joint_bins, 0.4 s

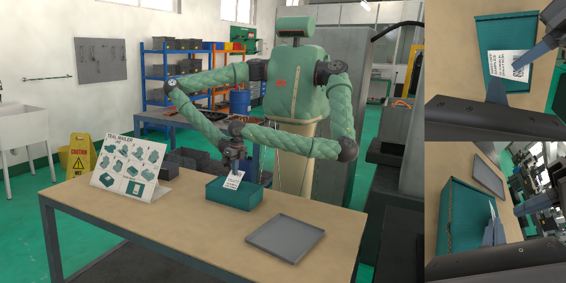R joints 78 46 -125 119 -36 -37 44, 671 -73 133, 66 64 -39, 52 -2 85, 0. L joints 53 20 -66 98 56 -101 -42, 728 -49 170, 0 -1 -100, -95 32 -1, 0. Torso joints 853. Base. Camera 2020 575 745, -83 -48 -29, -51 86 2

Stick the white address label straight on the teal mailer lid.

119 127 131 124 121 128 129 0 129 126 116 119 128 141 79 0 128 128 128 128
